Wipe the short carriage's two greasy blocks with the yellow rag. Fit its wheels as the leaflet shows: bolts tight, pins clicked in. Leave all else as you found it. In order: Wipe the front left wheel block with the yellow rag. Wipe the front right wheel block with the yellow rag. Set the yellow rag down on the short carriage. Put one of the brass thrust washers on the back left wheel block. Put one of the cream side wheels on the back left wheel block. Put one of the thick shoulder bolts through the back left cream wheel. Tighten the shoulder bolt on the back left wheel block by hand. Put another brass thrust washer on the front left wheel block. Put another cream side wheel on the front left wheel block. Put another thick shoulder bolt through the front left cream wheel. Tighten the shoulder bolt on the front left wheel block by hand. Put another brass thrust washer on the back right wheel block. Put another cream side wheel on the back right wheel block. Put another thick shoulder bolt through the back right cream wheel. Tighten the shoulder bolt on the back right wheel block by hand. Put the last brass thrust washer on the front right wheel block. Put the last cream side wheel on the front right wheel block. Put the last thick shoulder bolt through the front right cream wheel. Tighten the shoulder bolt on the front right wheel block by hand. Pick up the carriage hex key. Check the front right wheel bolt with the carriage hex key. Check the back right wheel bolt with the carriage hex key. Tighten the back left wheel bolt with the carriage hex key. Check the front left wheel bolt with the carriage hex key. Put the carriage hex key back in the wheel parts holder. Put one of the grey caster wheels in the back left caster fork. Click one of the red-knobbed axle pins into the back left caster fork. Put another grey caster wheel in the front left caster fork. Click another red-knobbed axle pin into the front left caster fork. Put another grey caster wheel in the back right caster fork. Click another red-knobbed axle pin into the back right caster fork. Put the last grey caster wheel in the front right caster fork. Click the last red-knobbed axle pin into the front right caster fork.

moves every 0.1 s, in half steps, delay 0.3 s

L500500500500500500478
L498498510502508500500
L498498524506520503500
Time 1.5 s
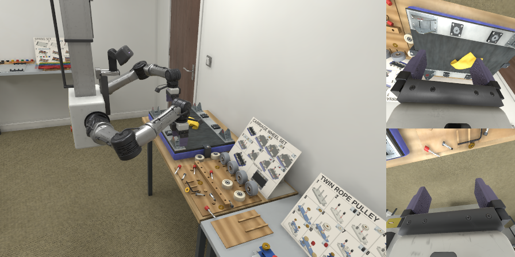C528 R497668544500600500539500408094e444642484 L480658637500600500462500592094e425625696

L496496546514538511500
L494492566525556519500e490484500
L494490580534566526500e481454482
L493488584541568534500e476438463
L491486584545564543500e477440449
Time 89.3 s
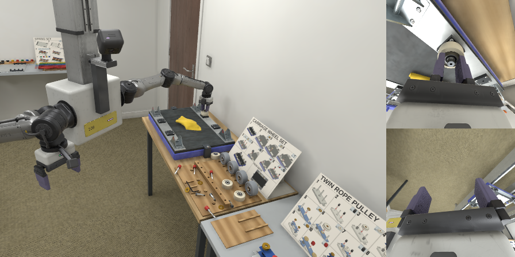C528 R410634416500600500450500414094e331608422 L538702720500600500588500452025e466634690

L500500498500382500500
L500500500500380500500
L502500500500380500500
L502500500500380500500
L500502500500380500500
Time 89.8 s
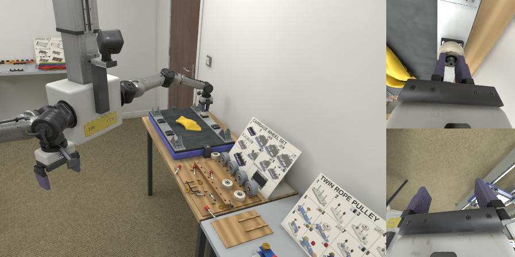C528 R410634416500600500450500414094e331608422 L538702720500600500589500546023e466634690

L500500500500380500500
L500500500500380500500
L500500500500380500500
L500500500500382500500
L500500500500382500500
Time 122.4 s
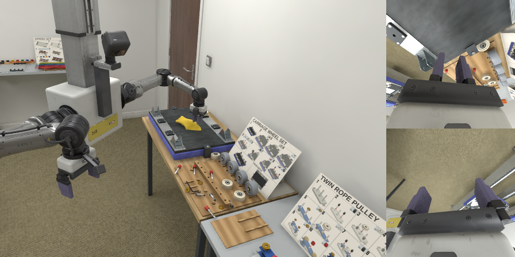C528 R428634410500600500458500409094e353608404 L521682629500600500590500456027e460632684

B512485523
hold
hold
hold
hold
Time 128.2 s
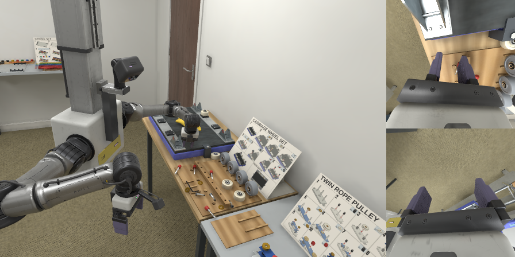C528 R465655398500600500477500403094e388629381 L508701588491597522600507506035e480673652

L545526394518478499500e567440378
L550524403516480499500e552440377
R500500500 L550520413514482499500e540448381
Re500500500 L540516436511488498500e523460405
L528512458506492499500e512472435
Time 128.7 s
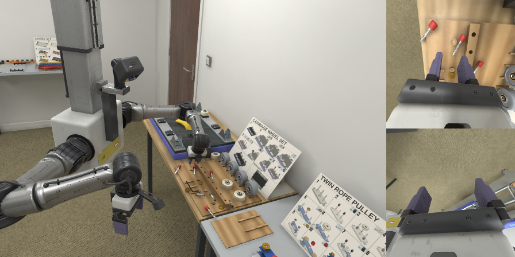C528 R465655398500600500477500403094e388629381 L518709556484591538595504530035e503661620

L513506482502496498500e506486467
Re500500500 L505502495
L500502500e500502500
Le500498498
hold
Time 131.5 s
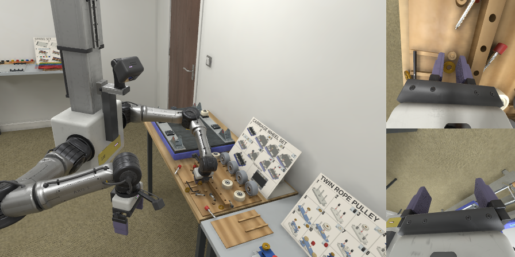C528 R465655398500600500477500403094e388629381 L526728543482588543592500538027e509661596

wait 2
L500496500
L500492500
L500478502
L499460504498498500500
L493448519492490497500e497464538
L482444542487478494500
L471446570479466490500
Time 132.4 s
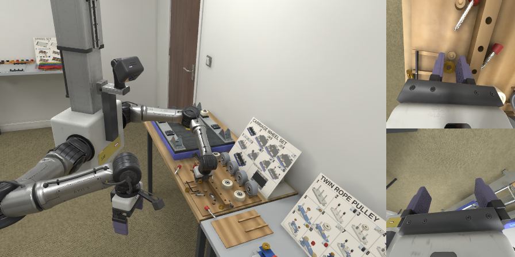C528 R465655398500600500477500403094e388629381 L526725543482588543592500538027e509660597

L461452593472456487500
L455458606470448486500
L452460609471444491500
L452458609472444495500
L454458610474446497500e378496639
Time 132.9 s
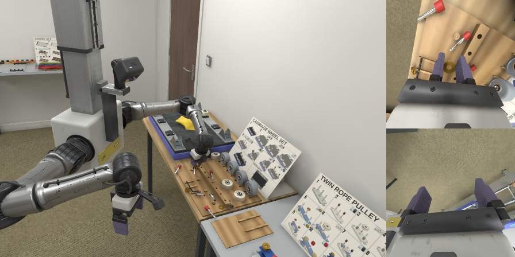C528 R465655398500600500477500403094e388629381 L519711559482596521578501563027e503652621

L454458610478446500500
L454458610481444505500
L452462611482446509500
L451470613486446510500
L453480615488446512500
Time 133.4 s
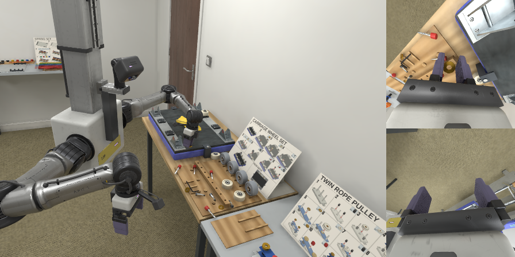C528 R465655398500600500477500403094e388629381 L506699589484598489537517591027e473651660

L453492615489446514500
L453500617491448517500e372526524
L452506619494448519500e384526514
L452508619496448522500e395522506
L452508619498448522500e407512499
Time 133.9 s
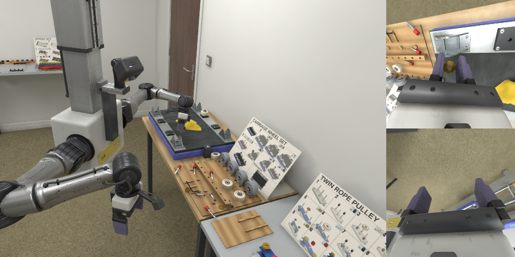C528 R465655398500600500477500403094e388629381 L494693617485594469491529595027e435655678

L452508619500448522500e419504496
L452508621502450523500e432498494
L452510621504450525500
L454510622506450525500e460472495
L454508620508452524500e472462497
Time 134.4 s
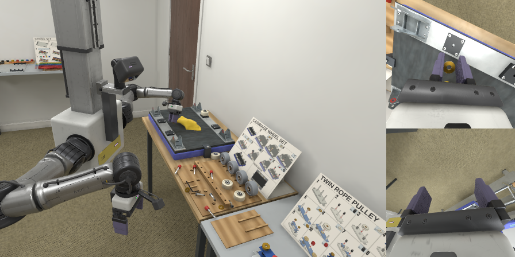C528 R465655398500600500477500403094e388629381 L480695652486589457438526574027e407660679

Re498498500 L457508616508456524500e486454498
L464508597507462519500e498466500
L475506569505472515500
L487504540504484509500
L495502515
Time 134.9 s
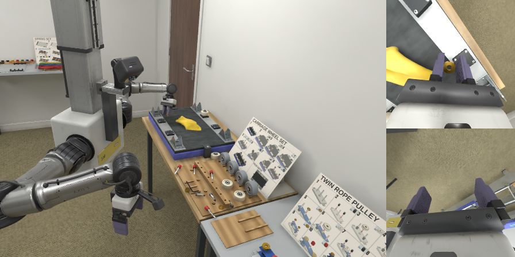C528 R465655398500600500477500403094e388629381 L468697681486588455410508543027e397653677

hold
hold
hold
hold
L502500500
hold
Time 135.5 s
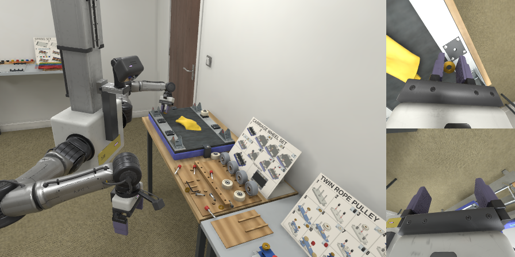C528 R465655398500600500477500403094e388629381 L464698691486588455405500530027e397650677

L502500500
hold
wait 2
L493508493
L487518483
L477530471502498500500
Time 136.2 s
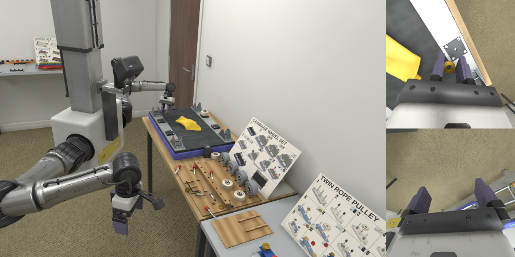C528 R465655398500600500477500403094e388629381 L465698691486588455405500530027e397650677

L472536464
L475534471
L485528481
L494520491
L498512498
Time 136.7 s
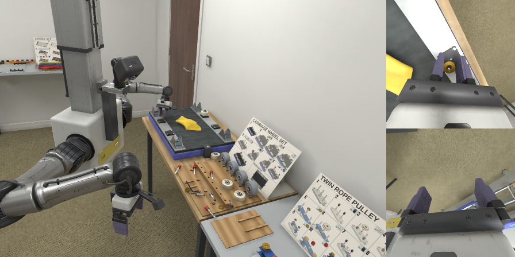C528 R465655398500600500477500403094e388629381 L459705685486589456404500530027e391651676

hold
hold
hold
L500500500502500500511
hold
hold
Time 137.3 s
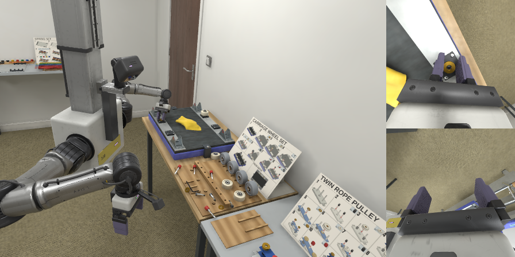C528 R465655398500600500477500403094e388629381 L458709683486589456404500530027e389651676

hold
hold
hold
hold
hold
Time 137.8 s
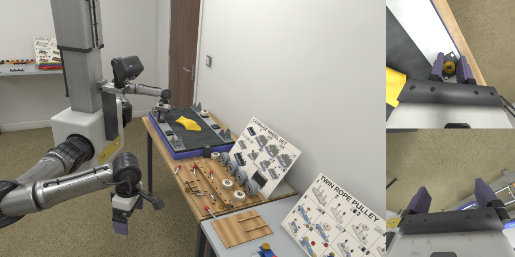C528 R465655398500600500477500403094e388629381 L458709683486589457404500530034e389651675

L500498500
hold
L502490502
L505478507
L515466519
L525460531e525502507
L529464534
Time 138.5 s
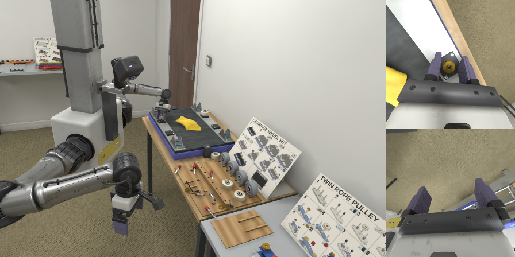C528 R465655398500600500477500403094e388629381 L458708683486589457404499530038e389651675

L525474529
L517486519
hold
hold
hold
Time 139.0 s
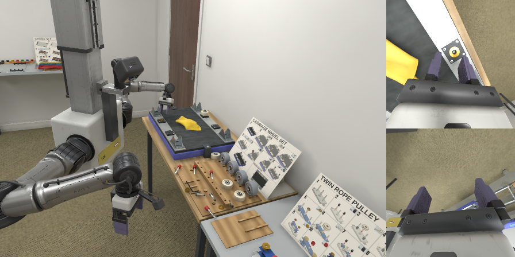C528 R465655398500600500477500403094e388629381 L464699690486589457404500530038e396650677

L500500500
L502500498500502498536
L511500484499514494500
L522500465498526487500
L540500438498546477500
L554500414497564469500
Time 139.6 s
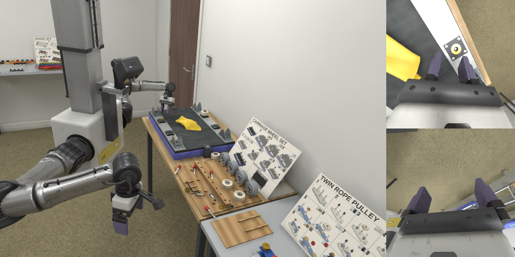C528 R465655398500600500477500403094e388629381 L465698691486589457405500530038e397650677

L563500400496576465500e529522507
L568500394497580463500e543522508
L568500394498582463500e556514504
L568500394498582465500e568510504
L568498394498582467500e575506503
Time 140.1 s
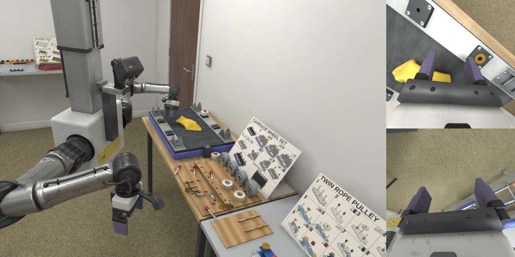C528 R465655398500600500477500403094e388629381 L476698673487591461431520570063e401653678

L568498392497584469500e586504499
L568500394499584469500
L568500394499584471500
L568500394501584474500
L568502392501586474500
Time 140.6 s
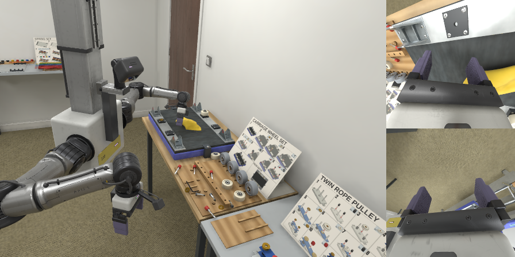C528 R465655398500600500477500403094e388629381 L494698644490595469509532595074e420656679

L568504394500586476500
L568508394500584476500
L568512394502586478500e613494445
Re498498500 L568518394504586480500e611494435
L568520394504586480500e607496426
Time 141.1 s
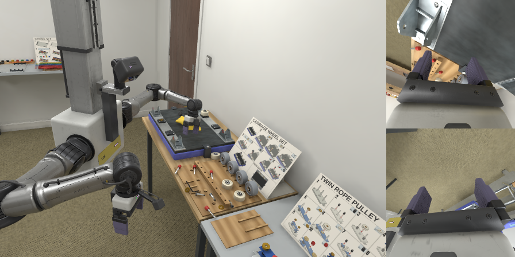C528 R465655398500600500477500403094e388629381 L513699615492597477580520556074e450655673

L568520394503588482500
L568516394503588484500
L568518394505588485500
L568520394505588485500e582504397
L568520394506588487500e573500387
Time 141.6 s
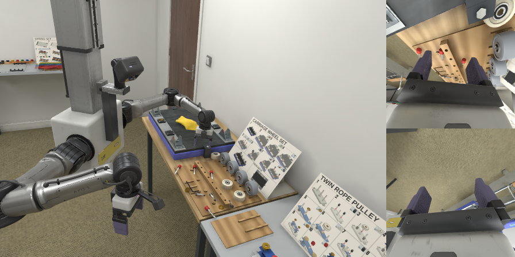C528 R465655398500600500477500403094e388629381 L531703587495599486598502479074e480654655

L570518395506586489500
L570518395506588491500
L565518400505584493500
L559516409507578493500
L547514431505560495500
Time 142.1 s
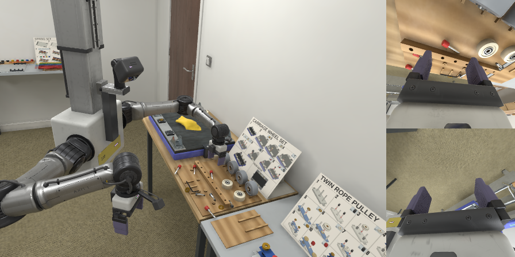C528 R465655398500600500477500403094e388629381 L548708560497600493557496418074e501655625

L532510455505540497500
L517504483503518496500
L507500497500504498500
L501500504
hold
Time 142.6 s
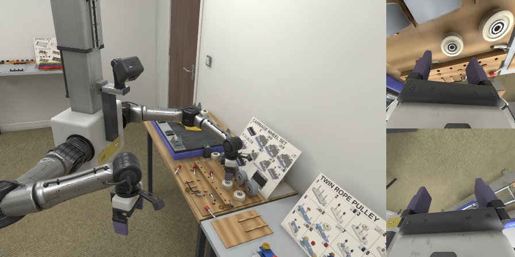C528 R465655398500600500477500403094e388629381 L563712536499600499492499400074e509659597

hold
hold
L502512502e500500500
L502528502e501506496
L500546502
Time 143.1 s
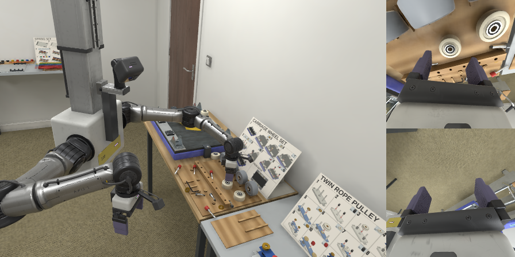C528 R465655398500600500477500403094e388629381 L564712535500600500487500401074e509659596

L498558500500500502500
L498558502
L500544500
L500528500
L500516500
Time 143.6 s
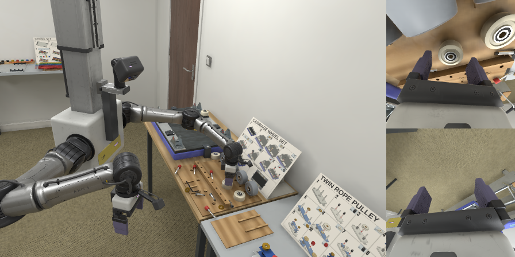C528 R465655398500600500477500403094e388629381 L564721536500600500487500401074e509663595

L500506500
hold
hold
hold
hold
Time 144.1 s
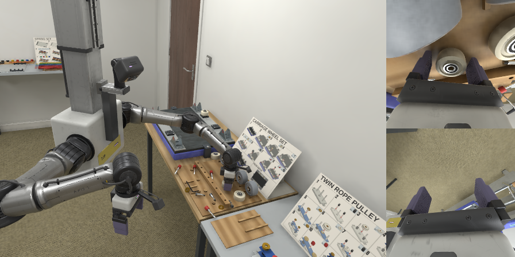C528 R465655398500600500477500403094e388629381 L564728536499600500487500401074e509667594

hold
L498500500
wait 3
L500500500500500500460
L500500500500500500460
L500500500500500500460
hold
L500500500500500500460
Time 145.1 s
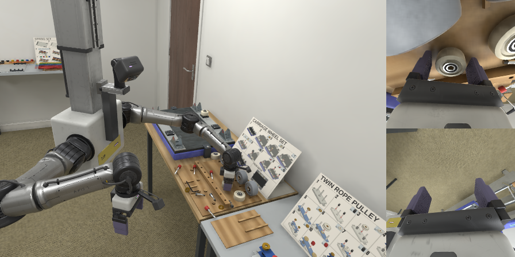C528 R465655398500600500477500403094e388629381 L564728536499600500487500401074e509667594

L500500500500500500460
L500500500500500500490
L500500500500500500490
L500500500500500500490
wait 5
L500494502
L497486504500498500500
L489474516500492500500
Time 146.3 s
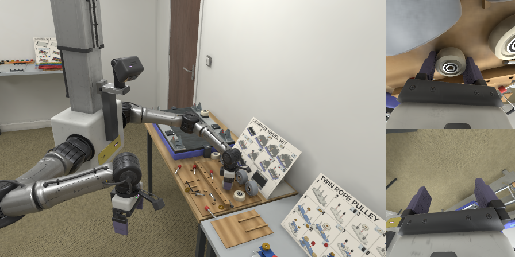C528 R465655398500600500477500403094e388629381 L564728536499600500487500401058e509667594

L475462536500484500500
L460456564500474500500e488466587
L444456585500462500500
L434458598500456502500
L429458601500454502500
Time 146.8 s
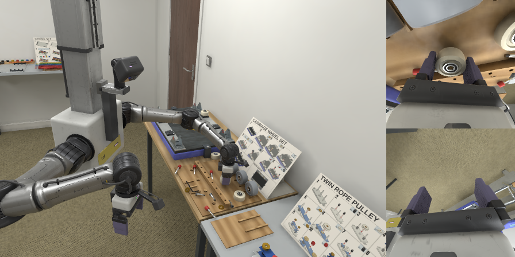C528 R465655398500600500477500403094e388629381 L560722541500600500496500400058e508664601

L429460601502454502500
L431462601502454502500
L431460603502454502500e431480601
L429460603500454500500e421478600
L429462603500454500500
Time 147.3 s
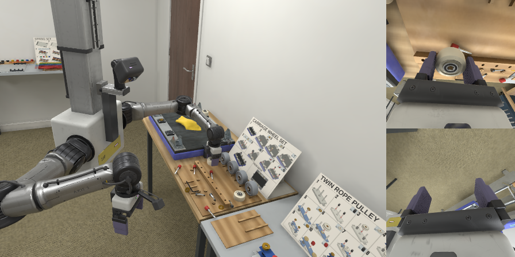C528 R465655398500600500477500403094e388629381 L542711567500600500536500407058e498657631

L429462603502452502500
L431462601502452502500
L431462601500454502500
L428468605500454502500
L428474607500452500500
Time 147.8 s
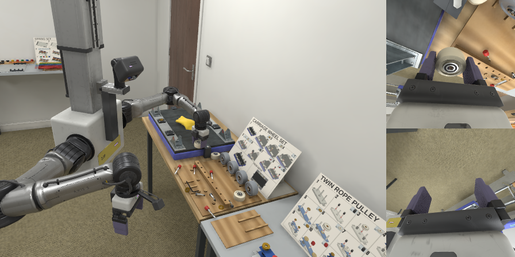C528 R465655398500600500477500403094e388629381 L523700594500600500572500430058e477653657

L428484605502452500500
L426494605502452500500
L426500607500450500500e371520530
L426504609500450502500e369524519
L426506607500452502500e377524508
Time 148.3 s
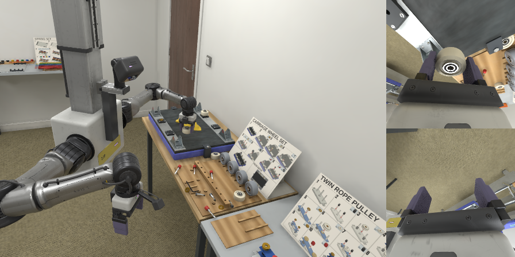C528 R465655398500600500477500403094e388629381 L506694619500600500593500463058e446653675

L428508605502452500500e378520500
L428510607502452500500
L428506607502452500500
L429506603500454500500e404514481
L432506597500456500500
